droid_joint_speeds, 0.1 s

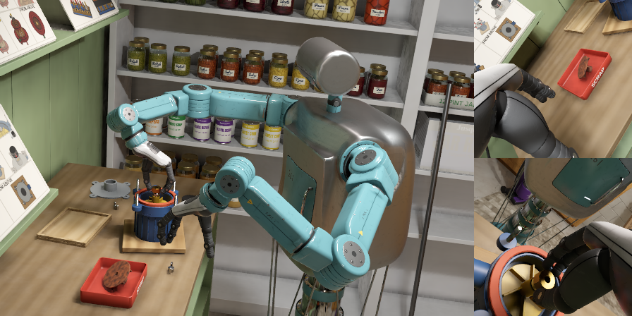R joints 97 29 -94 63 127 -102 -113, 484 -188 1030, 0 2 -100, -86 51 1, 28, tips 15 25 125, 24 68 126, 6 68 125. L joints 59 49 -27 101 77 -89 -10, 513 271 1091, 0 0 -100, -71 71 0, 95, tips 15 9 124, 21 -98 126, 4 -103 126. Torso joints 336. Base. Camera 861 1459 1760, -33 -88 -35, -94 31 9

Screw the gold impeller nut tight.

[0.31, -0.51, -0.63, -0.15, -0.28, -0.51, -1.86, 0.71, 0.000, 0.000, 0.000, 0.000, 0.000, 0.000, 0.000, 0.000, 0.000, 0.04, -0.02, -0.01, -0.03, 0.00, -0.02, 0.00, 0.01, 0.000, 0.000, 0.000, 0.000, 0.000, 0.000, 0.000, 0.000, 0.000, -0.008, 0.000, 0.000, 0.00]
